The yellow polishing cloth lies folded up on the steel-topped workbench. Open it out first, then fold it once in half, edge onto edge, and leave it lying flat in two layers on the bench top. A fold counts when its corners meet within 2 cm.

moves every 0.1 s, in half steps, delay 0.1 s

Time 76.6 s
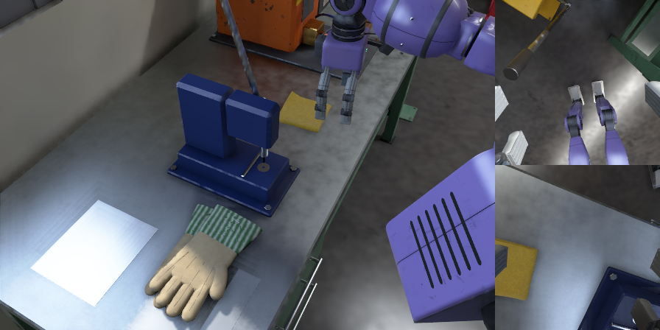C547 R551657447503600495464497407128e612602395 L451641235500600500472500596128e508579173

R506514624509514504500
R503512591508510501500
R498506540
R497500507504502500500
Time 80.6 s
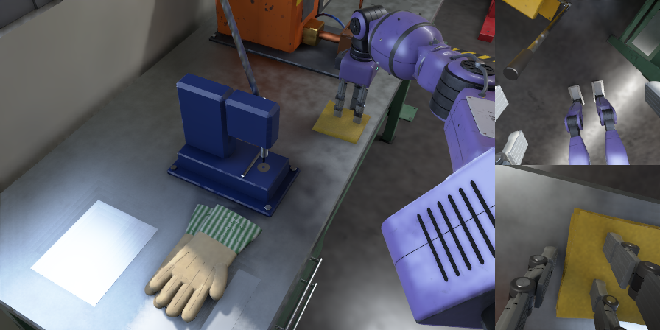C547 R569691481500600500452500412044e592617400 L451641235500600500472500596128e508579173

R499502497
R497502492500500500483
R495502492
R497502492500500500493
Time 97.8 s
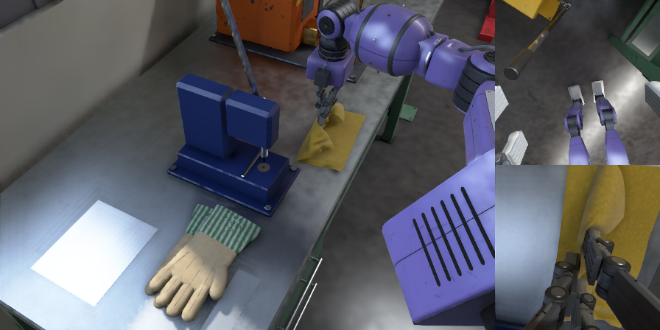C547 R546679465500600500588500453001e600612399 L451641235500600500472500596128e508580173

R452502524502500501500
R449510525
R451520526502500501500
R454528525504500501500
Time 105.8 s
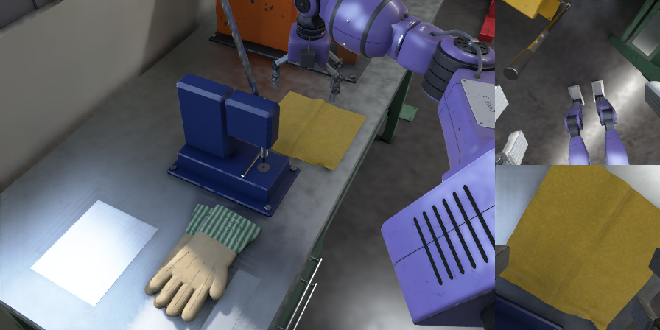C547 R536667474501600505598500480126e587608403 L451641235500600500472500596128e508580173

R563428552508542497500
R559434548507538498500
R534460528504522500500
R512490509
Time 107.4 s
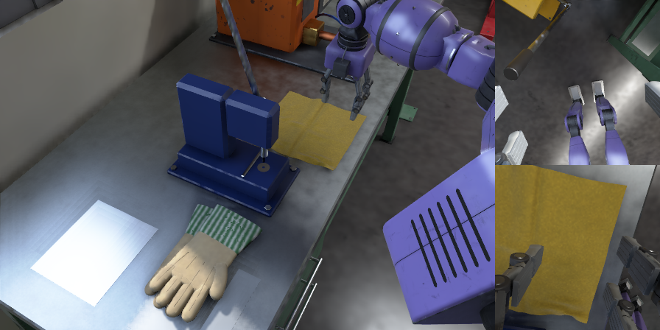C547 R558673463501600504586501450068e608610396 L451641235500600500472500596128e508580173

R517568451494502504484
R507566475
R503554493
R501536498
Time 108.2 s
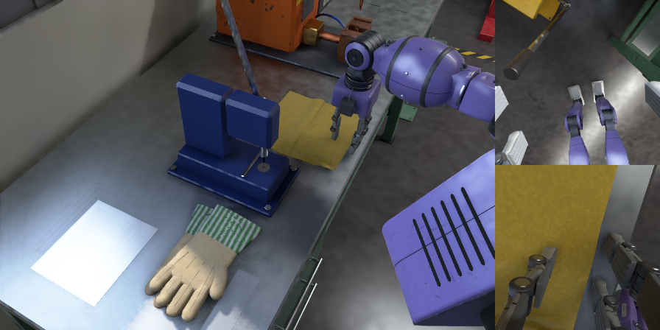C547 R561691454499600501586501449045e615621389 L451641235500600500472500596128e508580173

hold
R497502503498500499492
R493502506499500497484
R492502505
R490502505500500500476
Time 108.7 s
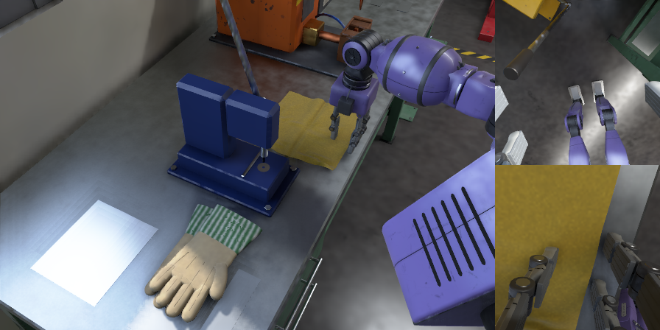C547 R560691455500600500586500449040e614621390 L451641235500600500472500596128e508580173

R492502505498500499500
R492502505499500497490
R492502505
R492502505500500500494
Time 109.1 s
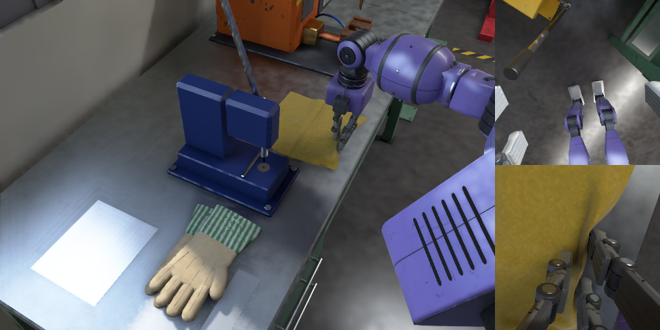C547 R558692456501600500586499449010e612621391 L451641235500600500472500596128e508580173

R492502503
R494500504502500501495
R497498503
R497494501
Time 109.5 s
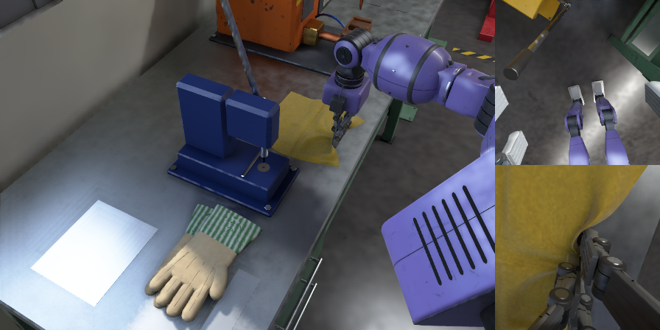C547 R557692457500600500586500449000e610621392 L451641235500600500472500596128e508580173

R494484504
R488474508
R480468512
R475466514
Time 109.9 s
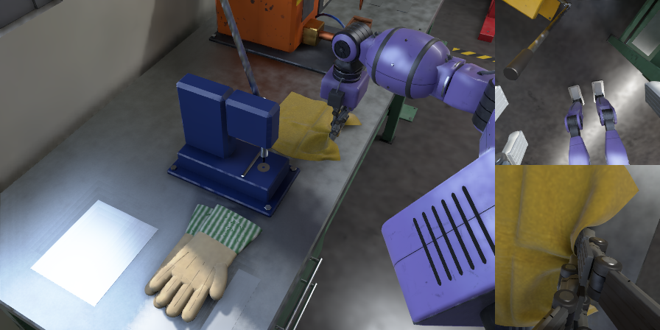C547 R555688458500600500586500449000e609620393 L451641235500600500472500596128e508580173

R470468516
R467472519
R463476522
R463482522
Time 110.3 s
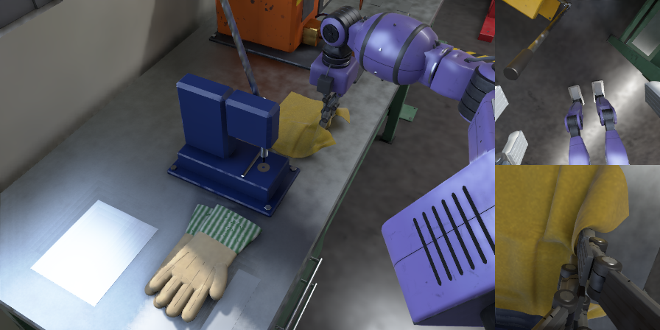C547 R548681462500600500586500449000e603616397 L451641235500600500472500596128e508580173

R469488518
R475494514
R486498508
R497500503
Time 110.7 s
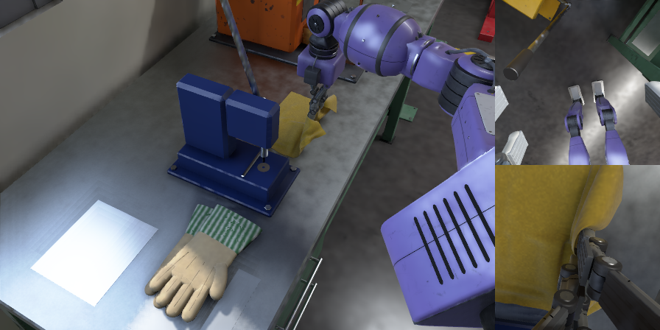C547 R541678465500600500586500449000e595615400 L451641235500600500472500596128e508580173

hold
hold
hold
hold
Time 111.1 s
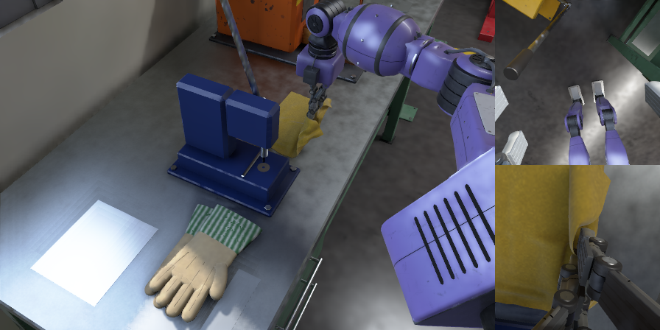C547 R541679466500600500586500449000e595615400 L451641235500600500472500596128e508580173

hold
hold
hold
hold
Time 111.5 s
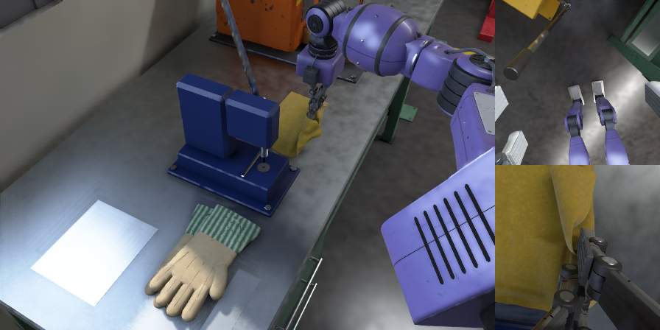C547 R541679466500600500586500449000e595615400 L451641235500600500472500596128e508580173

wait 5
R489500506
R475500514
R464504520502500501500
R458510525
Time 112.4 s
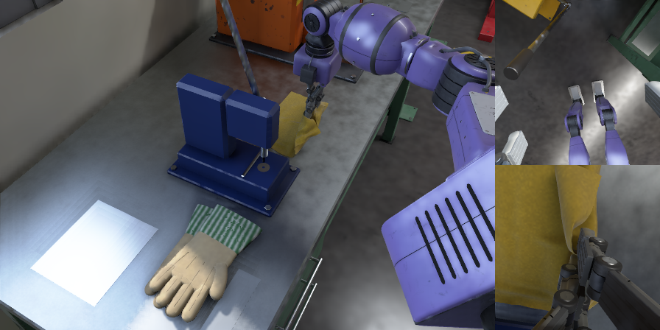C547 R539679467500600500586500449000e591615401 L451641235500600500472500596128e508580173

R456520526502500501500
R456526526504500501500
R461532523
R467536519
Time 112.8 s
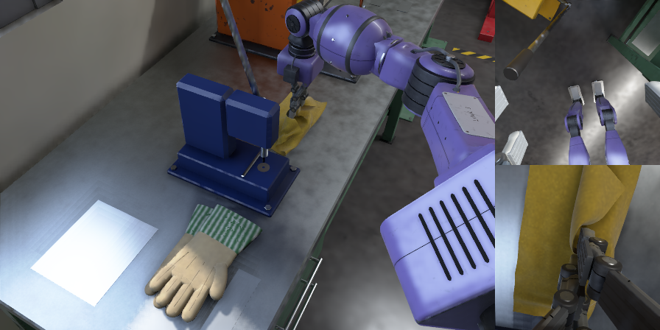C547 R529683473499600501586501449000e579616403 L451641235500600500472500596128e508580173

R477534515504500500500
R486528509504500500515
R488516508502500501500
R487504506500500500528
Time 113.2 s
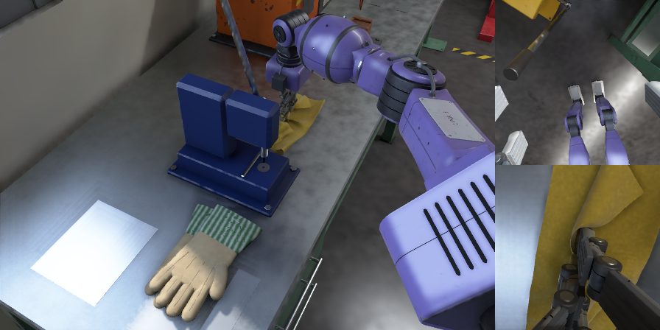C547 R524690476500600503586502449000e570620403 L451641235500600500472500596128e508580173

R487496506
R488490508502500501527
R488480508
R491468507500500500512
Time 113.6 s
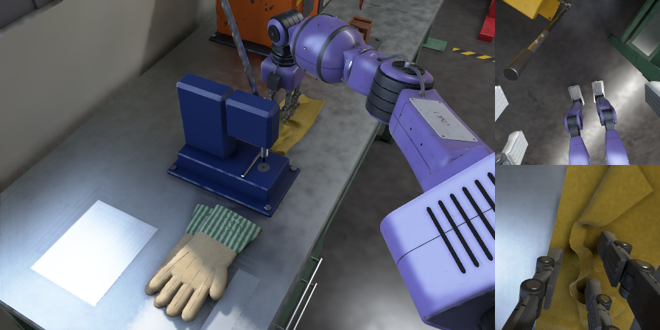C547 R521690477499600503586502449035e565619404 L451641235500600500472500596128e508580173

R502452507500498500500
R515440510503496499524
R528442517505496498500
R533448521507496498533
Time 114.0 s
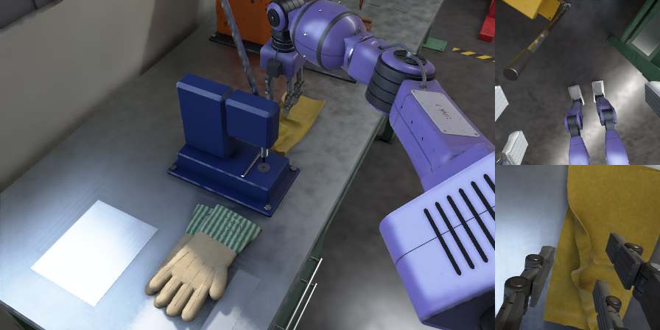C547 R521680479499600504587503451055e565614405 L451641235500600500472500596128e508580173

R533450521508494497500
R533450521508494497533
R534450522508494497500
R536450523508494497532
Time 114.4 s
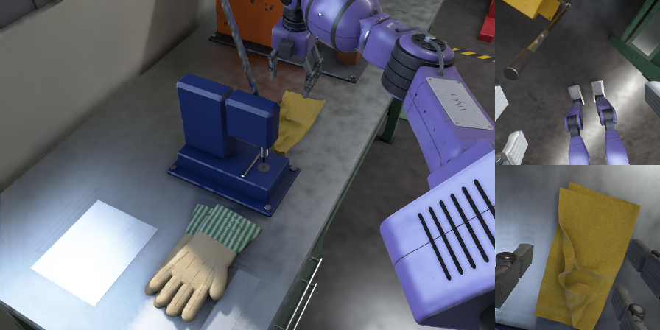C547 R529668484501599510589504454096e571607405 L451641235500600500472500596128e508580173

R534450524507494498500
R531454520505494498500
R519472512503496497500
hold
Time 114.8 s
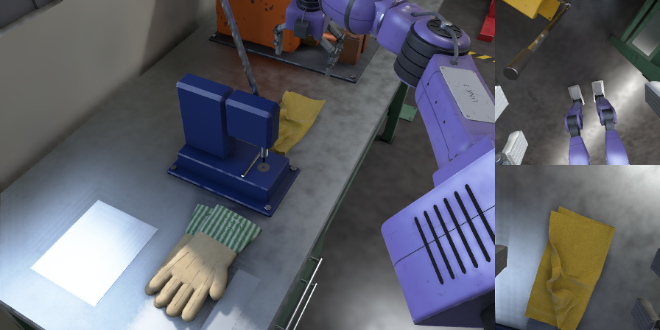C547 R536657489502599515591504459128e574601406 L451641235500600500472500596128e508580173

hold
hold
R496518488497484501480
R493536474496470500460
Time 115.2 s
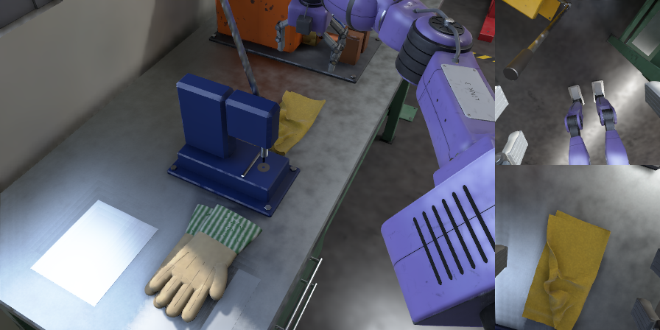C547 R537656490503599516591504460128e575600405 L451641235500600500472500596128e508580173

R493542469494464500500
R492540471491464501460
R492540471491464501500
R493540469492464499460
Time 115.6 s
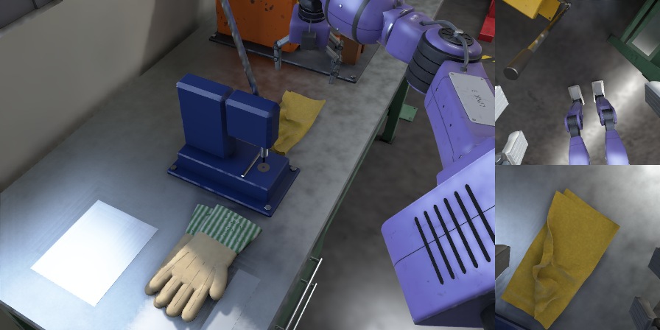C547 R535664484499599511599503484120e580605405 L451641235500600500472500596128e508580173

R491540469494464500460
R493540469493466502460
R493540469491466501462
R492540471492464499465
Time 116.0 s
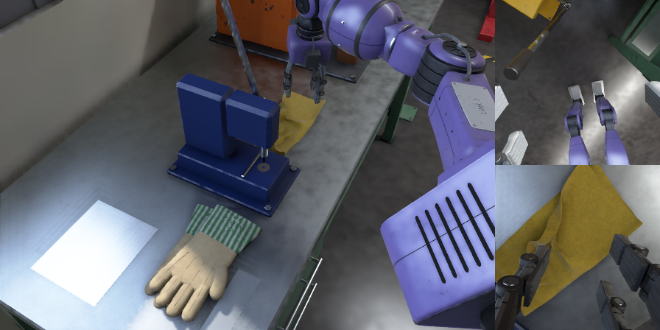C547 R534673477497600506599503512048e583611404 L451641235500600500472500596128e508580173

R493542474494468500500
R494544476494474500493
R497550486496484500500
R500552496
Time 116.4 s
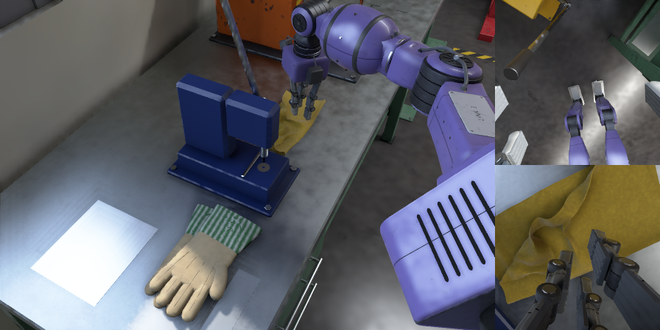C547 R532683471497600499593503536012e583616403 L451641235500600500472500596128e508580173

R500540500500498500500
R498522499500500500509
R499508491501500498500
R502500484501500498526
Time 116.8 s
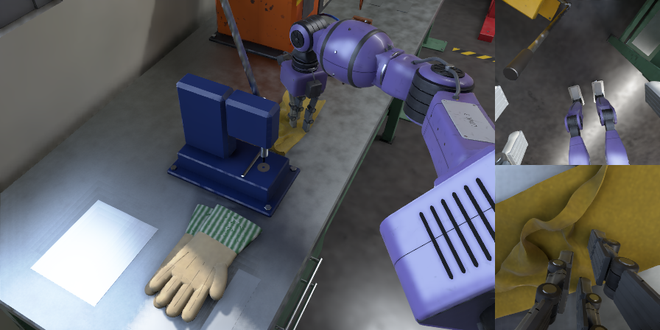C547 R532692470497600498592504538012e582620402 L451641235500600500472500596128e508580173

R503500482501500498500
R501502481501502498538
R501504481
R502506484500500500520
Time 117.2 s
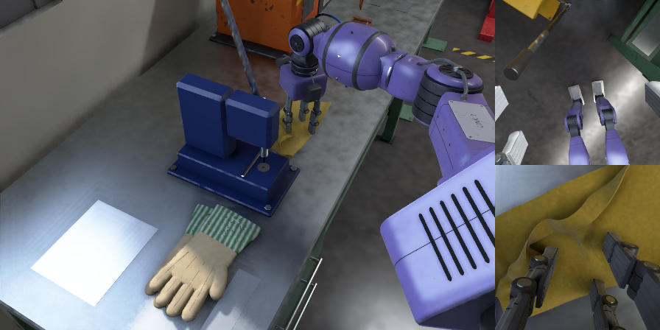C547 R532691466498600500592502538052e586620401 L451641235500600500472500596128e508580173

R502506484
R505508482498500499523
R505508482
R505508482499500502518
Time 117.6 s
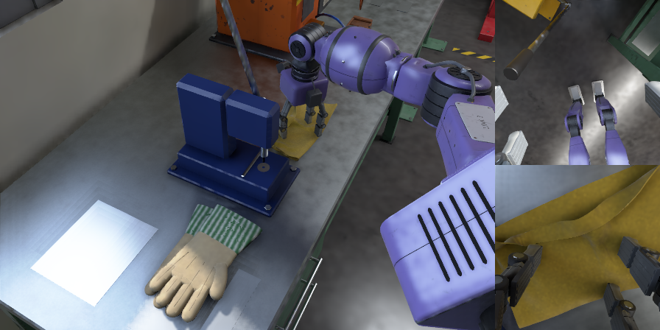C547 R532692462499600500592501539080e589621401 L451641235500600500472500596128e508580173

R506508483
R508508486499502502513
R508508486
R509508487497500501511
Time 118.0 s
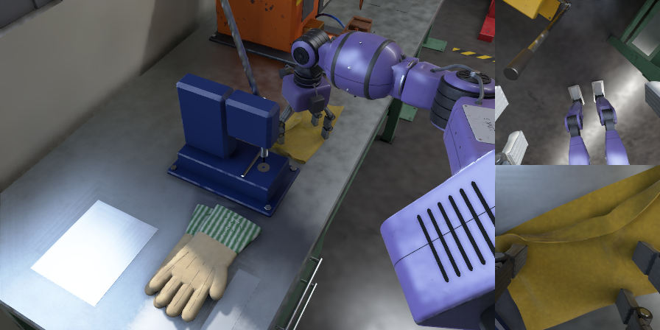C547 R533693459498600500592501538105e593622399 L451641235500600500472500596128e508580173

R510508485
R510510485500500500509
R510510485500500500500
R509508488499500502504
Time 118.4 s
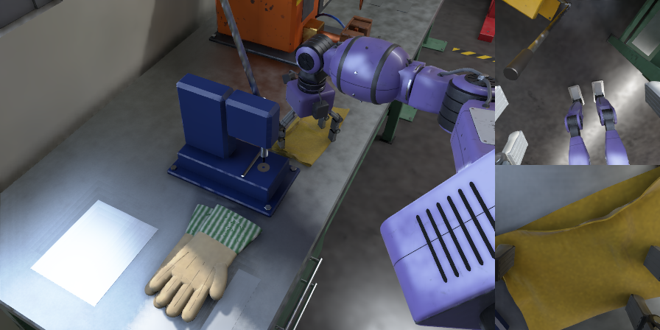C547 R535695455499600500592502538122e597623398 L451641235500600500472500596128e508580173

R507504494
R503500499
R494496498
R487492495
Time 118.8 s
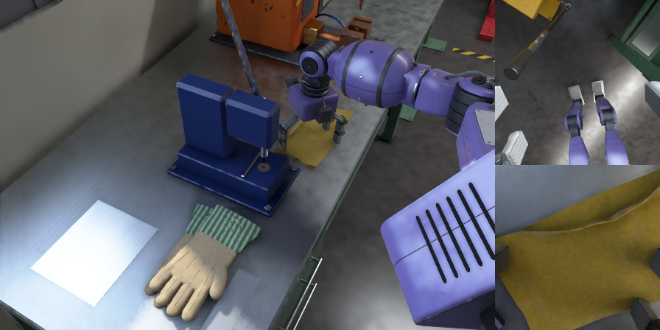C547 R537696454498600500592502538127e599623397 L451641235500600500472500596128e508580173

R483484494500500500500
R486474497500502500500
R499452508503510499500
R515430521504522500500
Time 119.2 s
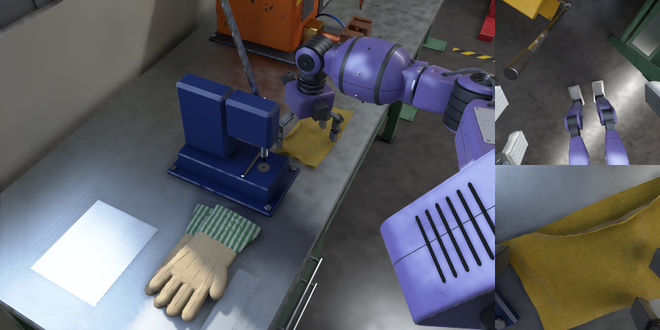C547 R534692453498600500593502538126e598621398 L451641235500600500472500596128e508580173

R531418542509542499500
R544418558511558498500
R549420566511562498500
R549422566513564499500
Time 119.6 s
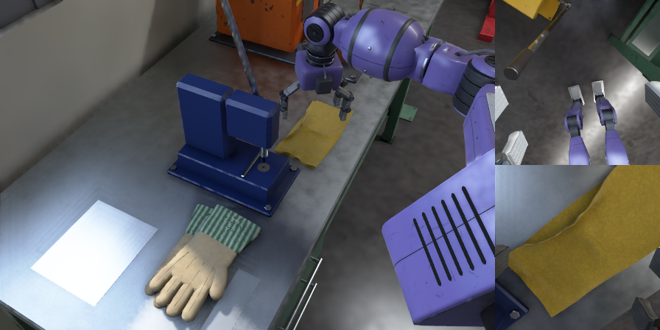C547 R540675461500600506600500508126e601613399 L451641235500600500472500596128e508580173

R548420566514564497500
R548424559512558496500
R529454537510536497500
hold
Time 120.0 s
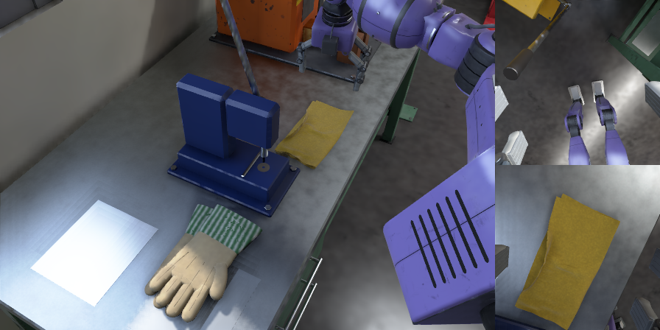C547 R551657476506599514592500461126e598603401 L451641235500600500472500596128e508580173

hold
hold
R500500500
hold
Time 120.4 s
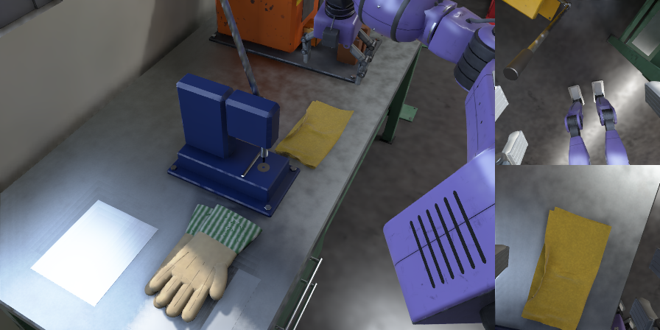C547 R552656477508598516590500456126e598602401 L451641235500600500472500596128e508580173

R496512494497500501480
R488530480494500504500
R485544473493502506460
R484548470492502505461
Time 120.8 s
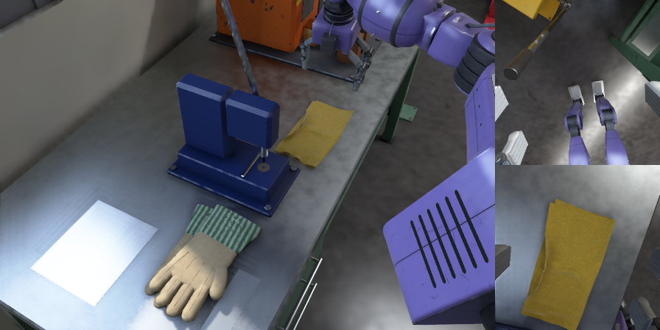C547 R550660474506599513590500456119e599604400 L451641235500600500472500596128e508580173

R484546470492502503460
R482546469492502503471
R482546469492502505469
R484546470492502505500
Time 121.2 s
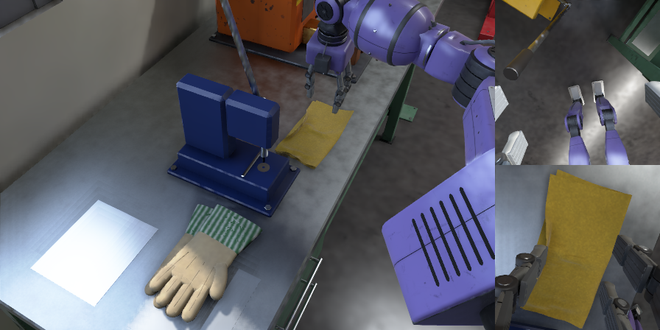C547 R547671468503600507589500454061e600610399 L451641235500600500472500596128e508580173

R483546472493500506468
R484548475493500506500
R489552479494502504486
R494560489
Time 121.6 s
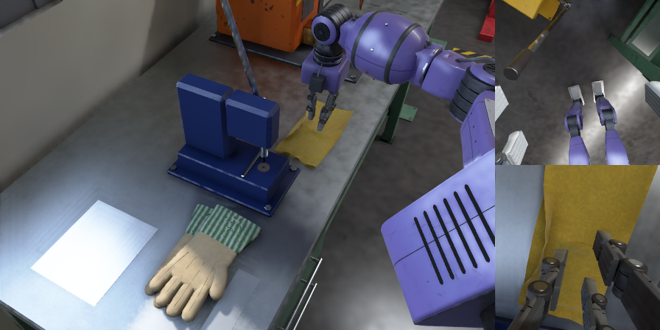C547 R543682461499600502588502453021e600617398 L451641235500600500472500596128e508580173

R497554497
R501534498
R497516501500500500509
R489504506
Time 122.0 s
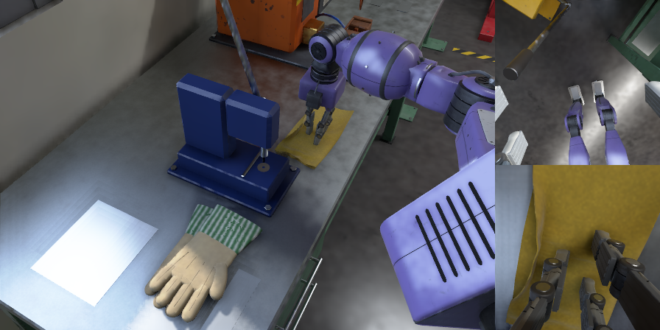C547 R543691460499600501588502453019e599623397 L451641235500600500472500596128e508580173

R483502511500500500528
R480502512
R481504510500500500535
R486506509
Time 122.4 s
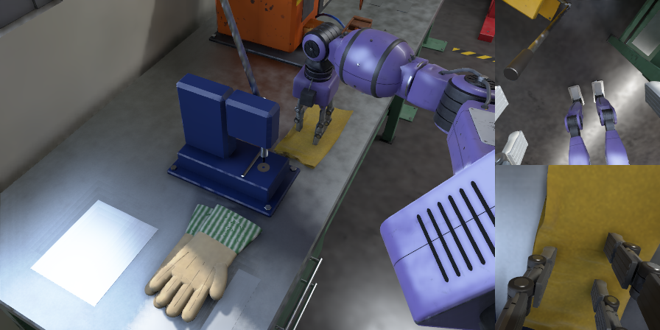C547 R539691462499600501588501453051e595623398 L451641235500600500472500596128e508580173

R486508508500500500521
R486508508
R486508509500500500520
R488508508
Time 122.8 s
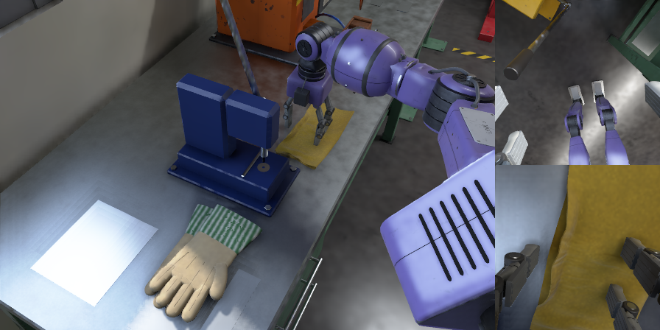C547 R536692464499600500588501453082e590623399 L451641235500600500472500596128e508580173

R492506505502500501511
R495502502
R499482502
R503450503
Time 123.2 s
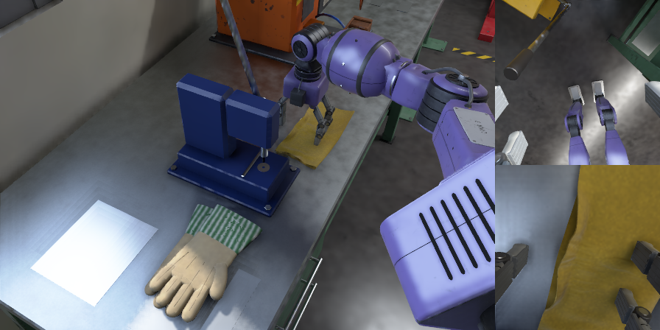C547 R534693465499600501588501453099e588624400 L451641235500600500472500596128e508580173

R514426508503498499509
R533416519508498497500
R544416530511498494513
R551416535512498492500
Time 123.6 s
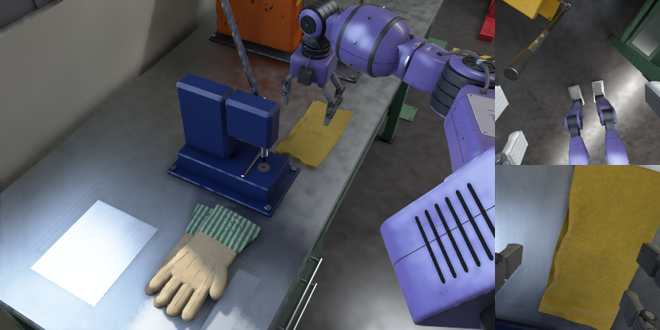C547 R539676468501600505589501454109e592616401 L451641235500600500472500596128e508580173

R555416536512496492514
R557416537514496492500
R542436529511498494500
R518472514
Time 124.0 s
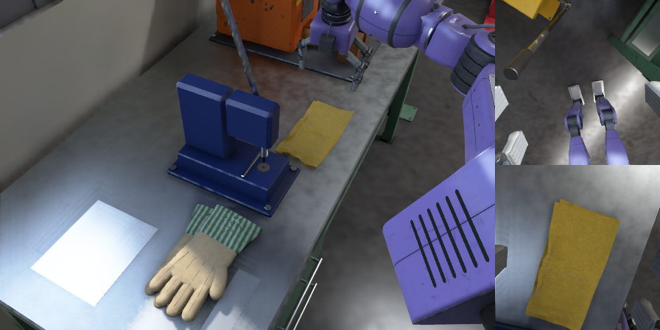C547 R551658476506599515590501456128e598604401 L451641235500600500472500596128e508580173

R503496503
hold
hold
hold
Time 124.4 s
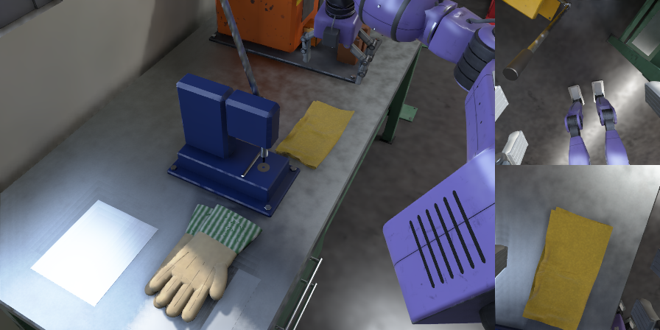C547 R552656477507599516590500456128e598602401 L451641235500600500472500596128e508580173

hold
hold
hold
hold
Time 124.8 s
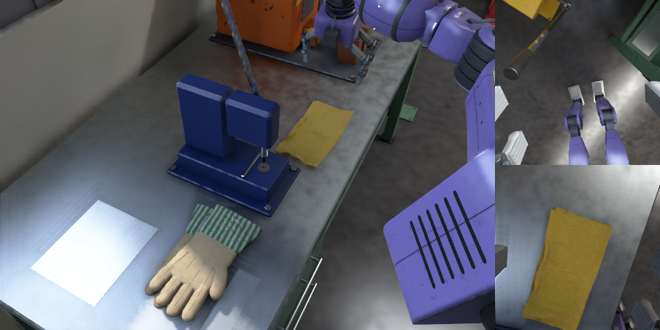C547 R552656477507599516590500456128e598602401 L451641235500600500472500596128e508580173

hold
hold
hold
hold
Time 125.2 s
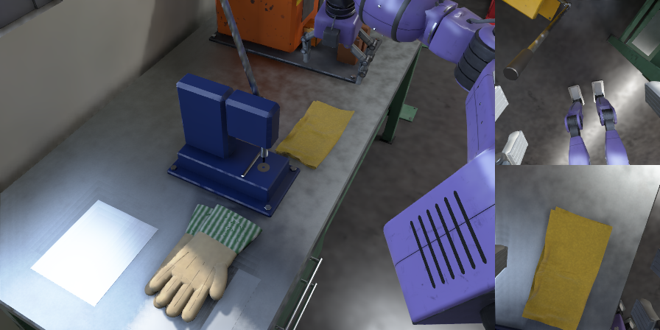C547 R552656477507599516590500456128e598602401 L451641235500600500472500596128e508580173

done
